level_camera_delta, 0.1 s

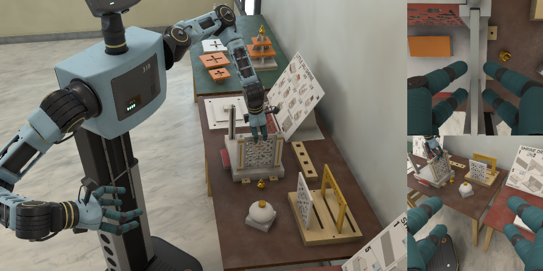R -209 732 661, 73 44 52, 58 0 -81, 70, tips 19 -43 131, 19 43 131, -19 43 131, -19 -43 131. L 196 1014 1281, 16 99 3, 10 1 -100, 16, tips 19 16 131, 19 -16 131, -19 -17 131, -19 16 131. Base. Camera 1198, -2 62 79, 100 3 0

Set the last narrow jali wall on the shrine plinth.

R500500500t500500500i500500500m500501500r500500500 L500482500500500500501t500500500i500500500m500500500r500500500 B500500500
